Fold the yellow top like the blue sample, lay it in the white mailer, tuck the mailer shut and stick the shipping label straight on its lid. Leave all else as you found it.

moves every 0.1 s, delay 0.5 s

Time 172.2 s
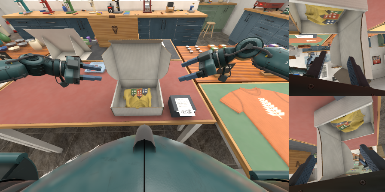C549 R543568346427563528472509405101e625540268 L446571345585544530481471594047e369529262 E500549

R502497504499488498500 L491498504499511507509
R501497505499487499500 L492498505498510507500
R500497505500487499500 L493498505498510507510
R499498504500488498500 L494498505498510506500
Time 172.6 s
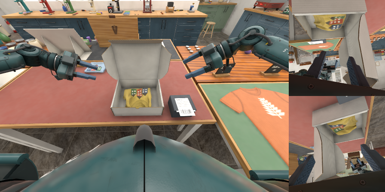C549 R547566348426566512491508401105e622540274 L441570345584551516501468595050e371527267 E500549

R499498504500488498500 L494498505497510506509
R499498505500488498500 L494497506496509507500
R499498505499488498500 L495497506496509507510
R499498504499487497500 L496497505495508506500
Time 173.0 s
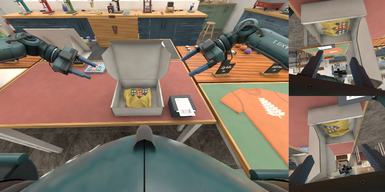C549 R547565350426567497510507401105e616540282 L437569347580560502520471594067e376524274 E500549

R498499504500487497500 L497496506494508505510
R498499505500488498500 L497495506494508505500
R498499505499488499500 L498494505494508505506
R497499505499489499500 L498494503494507505500
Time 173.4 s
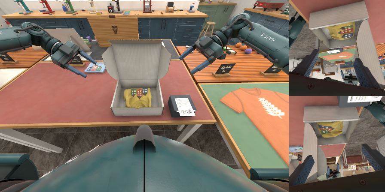C549 R547564352430569484528506404105e609538290 L434567350573567488535479591085e383521283 E500549

R497500504499491498500 L499495502495505504503
R498500502500494498500 L499496501496503502500
R498500501500496499500 L500497501497502501500
R499500501500497500500 L500498501498502501500
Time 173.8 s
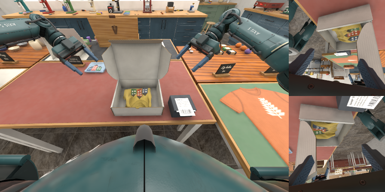C549 R546563354436571470546503411105e600536298 L433565352565571473547490588101e392520292 E500549

hold
L500500500500500500500
hold
hold
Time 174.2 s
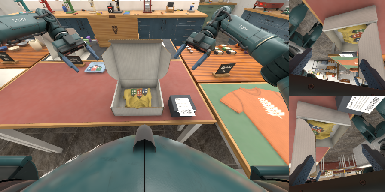C549 R545563355441572463555502416105e593535302 L432563353561571465552497585104e398520297 E500549

B501500500
B510500500
B524500500
B536501500
